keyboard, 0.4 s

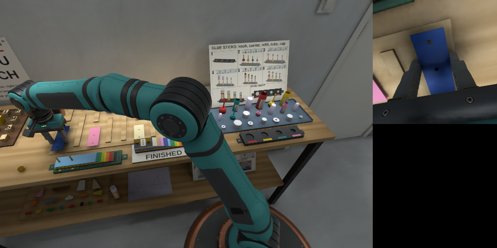R -507 639 531, 0 100 0, -98 0 -18, 44. Camera 1448, 2 71 71, 100 -2 0

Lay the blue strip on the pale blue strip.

> d26 r43 s30 e27 x5
